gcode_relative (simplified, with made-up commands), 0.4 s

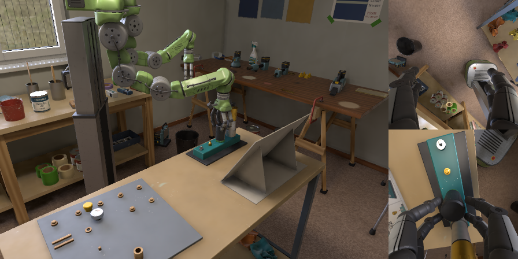R 568 -146 137, 0 0 -100, -51 86 0, 44, tips 19 -30 146, 18 30 146, -18 30 146, -18 -30 146. L 416 457 232, 0 0 -100, 0 -100 0, 126, tips 18 74 147, 18 -74 147, -18 -74 147, -18 74 147. Base. Camera 360 -1446 751, 5 90 -44, 100 -4 2

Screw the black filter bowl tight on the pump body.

T1 G91 G1 X0.0 Y0.0 Z0.0 A0.3 B-0.1 C45.2 S44.5
